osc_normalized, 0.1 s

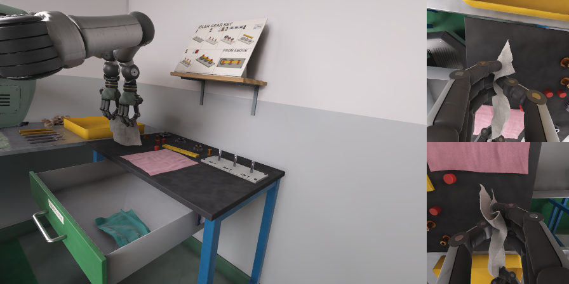R 576 29 931, 0 0 -100, -99 15 0, 0, tips 0 -7 143, 23 1 144, 0 11 148, -23 1 144. L 601 188 934, -1 1 -100, 99 -16 -1, 0, tips 0 6 143, 23 -3 144, 0 -11 147, -23 -4 144. Base. Camera -159 -790 1153, 87 43 -25, 47 -88 11

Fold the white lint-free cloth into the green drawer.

[-0.029, -0.016, 0.009, -0.001, 0.001, -0.007, 1.00, 0.000, 0.000, 0.000, 0.000, 0.000, 0.000, 0.000, 0.000, 0.000, 0.000, 0.000, 0.000, -0.025, -0.017, 0.005, -0.001, 0.001, -0.007, 1.00, 0.000, 0.000, 0.000, 0.000, 0.000, 0.000, 0.000, 0.000, 0.000, 0.000, 0.000, 0.000, 0.000, 0.000, 0.000]
